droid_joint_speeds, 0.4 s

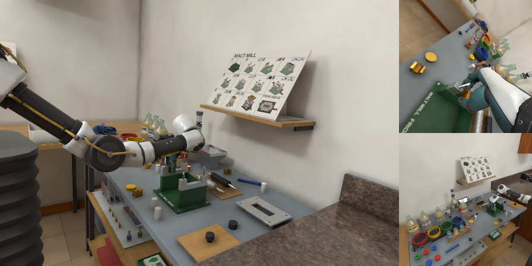R joints 43 16 54 -132 86 92, 593 -186 104, 15 -4 -99, 24 97 0, 18, tips 16 29 124, 24 62 125, 7 62 125, -11 43 56, -22 41 51. Torso joints 417. Base. Camera -79 -877 471, 75 62 -22, 65 -76 8

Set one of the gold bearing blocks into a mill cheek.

[0.01, 0.00, -0.03, 0.00, -0.01, -0.02, 0.97, 0.000, 0.000, 0.000, 0.001, 0.004, 0.002, 0.000, 0.000, 0.000, 0.000, 0.000, 0.000, 0.000, 0.000, 0.000, 0.000, 0.000, 0.000, 0.000]
